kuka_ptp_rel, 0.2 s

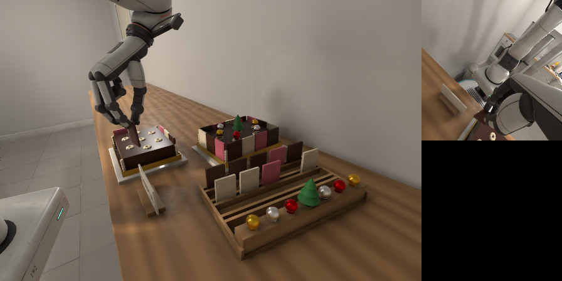R joints -24 9 100 -52 138 130, 397 132 972, 1 -1 -100, -93 -38 -1, 2, tips 21 54 176, 34 77 178, 9 77 178, -14 61 80, -31 59 72. Torso joints 395. Camera 438 -406 1121, 27 87 -41, 94 -33 -6

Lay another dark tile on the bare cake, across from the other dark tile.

PTP_REL {A1 -1.96, A2 -3.47, A3 4.46, A4 7.60, A5 -3.23, A6 10.28}
GRIP(0.0)
